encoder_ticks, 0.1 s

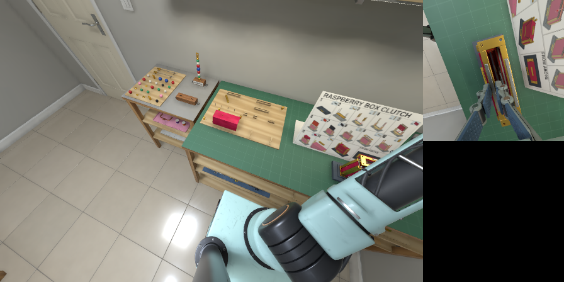R joints 33 50 -21 71 18 61 33, 463 -437 161, 0 -1 -100, 100 2 0, 12. Torso joints 399. Base. Camera -18 162 720, 48 21 -85, 40 -91 0
2422,2621,1804,2859,2256,2744,2425,12,399,0,0,2048

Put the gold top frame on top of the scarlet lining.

2426,2616,1804,2871,2255,2738,2415,0,399,0,0,2048
